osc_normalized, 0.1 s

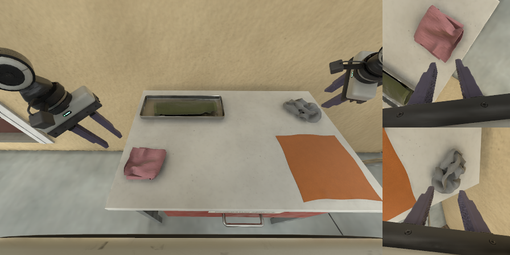R 563 -501 974, 44 -26 -86, 82 -29 50, 50. L 405 256 938, 8 -26 -96, -59 77 -25, 39. Base. Head 0 52. Camera 145 0 1328, 62 0 -79, 0 -100 0

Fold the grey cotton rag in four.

[0.008, -0.023, -0.012, 0.000, 0.000, 0.000, 0.27, 0.012, -0.015, 0.031, -0.038, 0.025, 0.091, 0.35, 0.000, 0.000, 0.000, 0.000, 0.000]
